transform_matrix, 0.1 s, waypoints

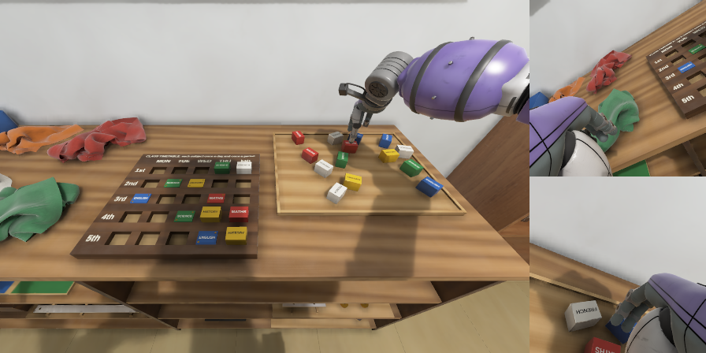R 665 -382 884, 0 1 -100, 86 -52 -1, 54, tips 15 12 124, 23 81 126, 7 82 125, -10 40 66. L 300 474 993, 0 0 -100, -100 0 0, 96, tips 15 12 123, 21 -106 124, 4 -106 125, -13 -107 122. Base. Head -10 44. Camera 194 -15 1209, 70 -13 -70, -18 -98 0
right matrix: 0.516 0.857 -0.001 0.665 0.857 -0.516 0.010 -0.382 0.008 -0.006 -1.000 0.884; gripper: 0.054; thumb: 0.015 0.012 0.124; index: 0.023 0.081 0.126; middle: 0.007 0.082 0.125; ring: -0.010 0.040 0.066
left matrix: 0.001 -1.000 -0.002 0.300 -1.000 -0.001 -0.001 0.474 0.001 0.002 -1.000 0.993; gripper: 0.096; thumb: 0.015 0.012 0.123; index: 0.021 -0.106 0.124; middle: 0.004 -0.106 0.125; ring: -0.013 -0.107 0.122
base: 0.000 0.000 0.000
head: -0.179 0.774

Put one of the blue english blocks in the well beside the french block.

right matrix: 0.507 0.862 0.002 0.668 0.862 -0.507 0.005 -0.423 0.005 -0.001 -1.000 0.884; middle: 0.007 0.081 0.125
left matrix: 0.000 -1.000 0.000 0.301 -1.000 0.000 0.000 0.474 0.000 0.000 -1.000 0.993
head: -0.174 0.774
